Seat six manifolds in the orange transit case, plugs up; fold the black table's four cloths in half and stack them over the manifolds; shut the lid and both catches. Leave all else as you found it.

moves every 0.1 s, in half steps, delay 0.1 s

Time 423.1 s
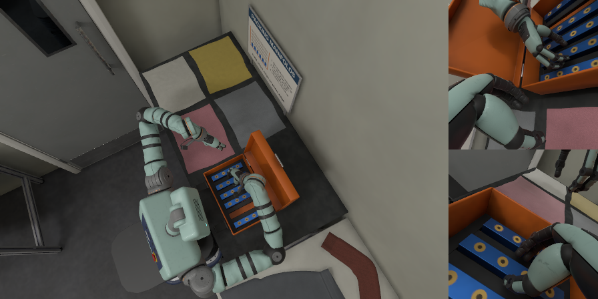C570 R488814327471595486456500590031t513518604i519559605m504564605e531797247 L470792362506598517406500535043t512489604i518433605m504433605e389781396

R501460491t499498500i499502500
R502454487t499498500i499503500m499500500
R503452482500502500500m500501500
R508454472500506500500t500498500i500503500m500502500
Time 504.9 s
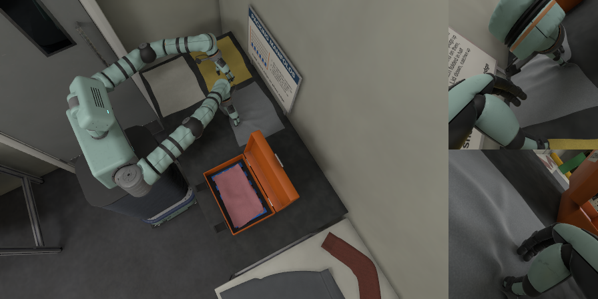C570 R491823409501600500544500410030t513520604i518561605m503563605e450754367 L480795455500600500421500562059t512496604i518424605m503424605e391757466

Rt499487503i501505501m500500501
Ri501511503
Rt498482506i501508503m500503503
Ri500504502
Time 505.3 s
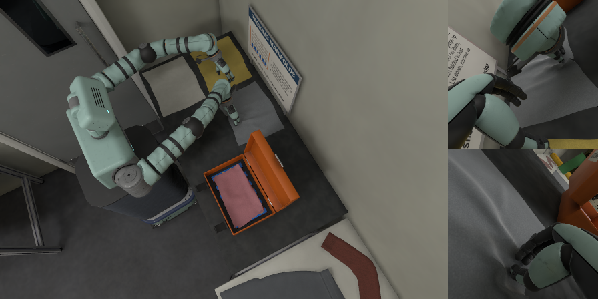C570 R491824409501600500544499410016t513527603i517555604m503557604e450754367 L480795455500600500421500562059t512496604i518424605m503424605e391757466

Rt500499501i500501501m500500501
Rt500506500i500498500m500499500
Rt501514497i500493498m500496499
Rt502520494i500489497m500494498
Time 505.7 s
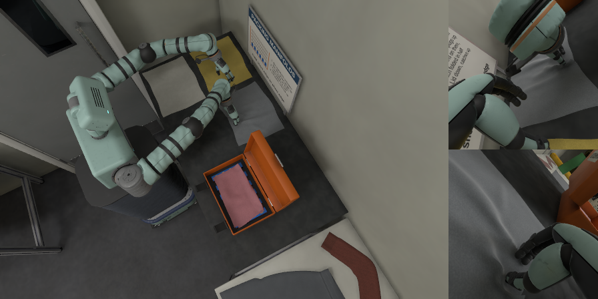C570 R491823409501600500544500410021t513523604i518556605m503557605e449754367 L480795455500600500421500562059t512496604i518424605m503424605e391757466

Rt502521493i500489497m500493498
Rt502517493i499490497m500493498
Rt501507497i499495498
Rt499487505i500504502m500502502
